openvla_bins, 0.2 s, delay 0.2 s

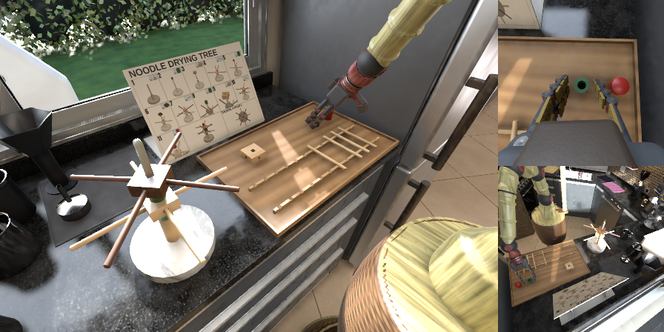R 254 -177 938, -33 41 85, 72 -47 51, 54. Camera 536, -1 -75 -67

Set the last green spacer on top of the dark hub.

128 128 128 128 128 128 38
